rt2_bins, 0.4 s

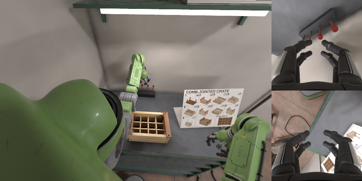R 545 -75 166, 0 0 -100, 23 97 0, 38, tips 18 -27 147, 18 27 147, -18 26 147, -18 -26 146. L 603 560 191, 33 3 -94, -16 99 -2, 25, tips 18 21 147, 18 -20 146, -18 -21 146, -18 21 146. Base. Head 50 46. Camera 87 64 809, 45 53 -72, 76 -65 0

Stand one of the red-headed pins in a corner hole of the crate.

0 128 128 128 128 128 128 178 128 128 128 128 128 128 128 128 128 128 128 128 130 136 121 129 126 142 205 128 128 128 128 128 128 128 128 128 128 128 128 128 128 128 128 128
